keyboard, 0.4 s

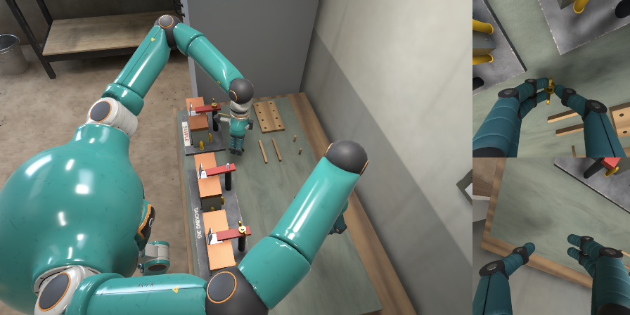R 198 660 330, 0 100 1, -65 -1 76, 51, tips 0 -35 146, 12 33 147, -12 33 147. L 17 799 663, -1 100 -6, 29 6 96, 7, tips 0 13 145, 12 -11 146, -12 -11 146. Base. Camera 854, 1 79 61, 100 -1 0

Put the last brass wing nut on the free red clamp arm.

R> x1 L> a8 r79 s34 e14 x7
